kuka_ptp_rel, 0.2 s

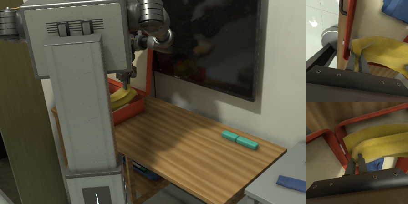R joints 55 15 -73 66 -64 -38 82, 593 -111 911, 24 9 -97, -65 76 -9, 10. L joints 68 5 -102 73 -67 -10 18, 473 31 912, -9 -11 -99, 67 -74 1, 12. Torso joints 940. Base. Camera -1286 -234 1727, 90 -1 -44, -4 -100 -7

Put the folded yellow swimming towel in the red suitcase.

R: PTP_REL {A1 -0.53, A2 -1.51, A3 -0.78, A4 -4.62, A5 3.25, A6 1.63, A7 -3.40}
R: GRIP(7.1)
L: PTP_REL {A1 -1.22, A2 -0.65, A3 -1.03, A4 -3.41, A5 1.85, A6 0.35, A7 -2.97}
L: GRIP(7.2)
